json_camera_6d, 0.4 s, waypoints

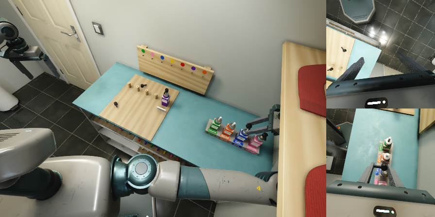R 466 105 784, -41 35 84, 45 -73 52, 49. L -658 -179 803, -4 57 82, -99 7 -9, 128. Base. Camera 894, 4 -56 -82
{"right": {"position": [0.466, 0.105, 0.784], "rotation": [-0.798, -0.587, -0.138, 0.446, -0.729, 0.519], "gripper": 0.049}, "left": {"position": [-0.658, -0.179, 0.803], "rotation": [0.108, 0.822, -0.560, -0.993, 0.067, -0.094], "gripper": 0.128}, "base": [0.000, 0.000, 0.000]}

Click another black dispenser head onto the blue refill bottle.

{"right": {"position": [0.499, 0.121, 0.804], "rotation": [-0.802, -0.584, -0.129, 0.446, -0.728, 0.520], "gripper": 0.039}, "left": {"position": [-0.658, -0.179, 0.803], "rotation": [0.108, 0.822, -0.559, -0.993, 0.067, -0.093], "gripper": 0.128}, "base": [0.000, 0.000, 0.001]}
